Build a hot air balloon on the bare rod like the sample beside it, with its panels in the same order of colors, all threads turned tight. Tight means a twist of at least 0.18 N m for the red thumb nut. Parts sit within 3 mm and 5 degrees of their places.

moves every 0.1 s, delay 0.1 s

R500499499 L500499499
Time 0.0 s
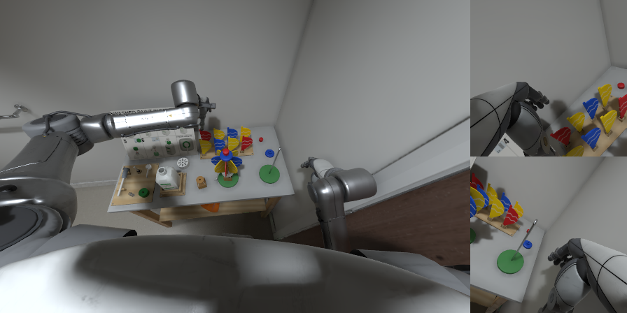C559 R574650314500600500509500600104t509490633i525612635m507613635r489613631e579647217 L468635386500600500491500400104t509510633i525388635m507387635r489387631e387585317 E505557

B498504498
B492514492
B484528484
B477541478
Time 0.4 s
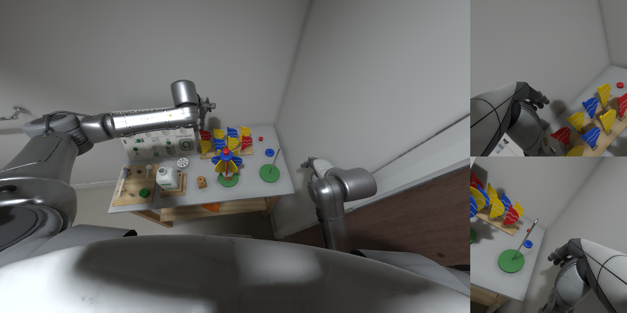C559 R573650313499600499509501600104t509490633i525612635m507613635r489613631e578647217 L467635385500600500491500400104t509510633i525388635m507387635r489387631e386585316 E504557

B473549474
B471551473
B473547474
B478539479
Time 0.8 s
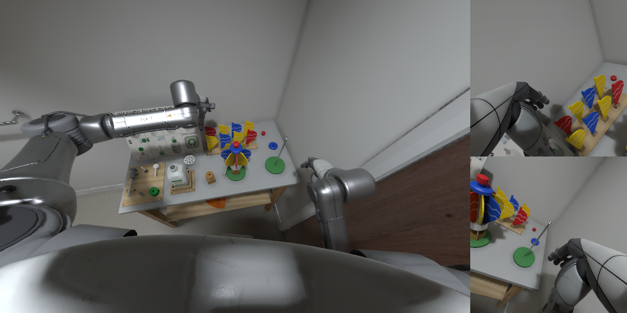C559 R574649314500600500509500600104t509490633i525612635m507613635r489613631e583647219 L468635386500600500491500400104t509510633i525388635m507387635r489387631e389585318 E505557

R505502502 B486526485
B494512492
B498503492
B496503482
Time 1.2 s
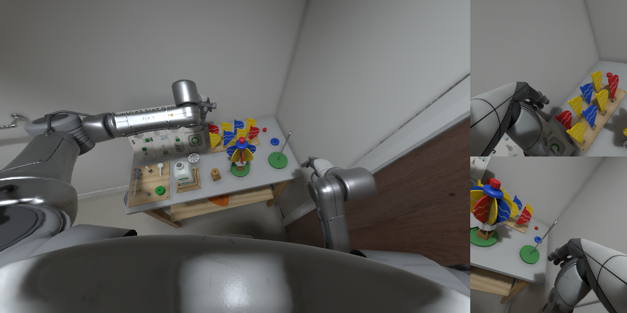C559 R575649315500600500509500600104t509490633i525612635m507613635r489613631e582647218 L469635386500600500491500400104t509510633i525388635m507387635r489387631e390585318 E505557

B493506467
B490510453
B487512442
B485514432
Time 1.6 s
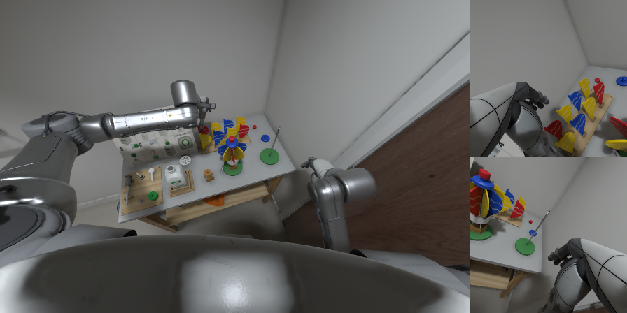C559 R574650313500600500509500600104t509490633i525612635m507613635r489613631e579647219 L468635385500600500491500400104t509510633i525388635m507387635r489387631e385585315 E505557

B484515426
B484517422
B484517420
B484516422
